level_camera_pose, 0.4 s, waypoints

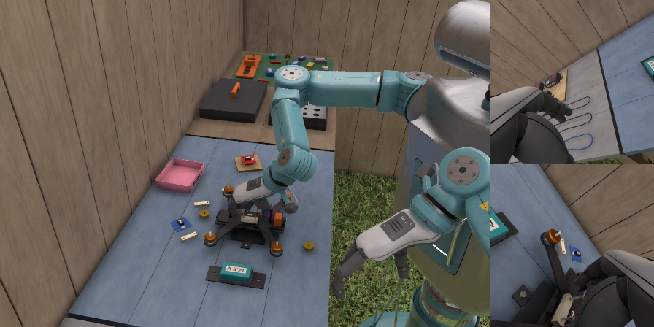R 16 681 780, 4 98 21, -98 -1 19, 32, tips 15 14 125, 15 80 126, 6 43 74. L 207 517 444, 0 100 0, 97 0 25, 96, tips 15 12 123, 21 -106 124, 4 -106 125. Base. Camera 744, 0 55 83, 100 -1 0
R504670445504598521402499519032t500500500i500500500m500500500 L552629361500600500597500525096t500500500i500500500m500500500 B500500500

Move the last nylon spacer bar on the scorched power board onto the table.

R504670445504598521402499519021t500507500i500489500
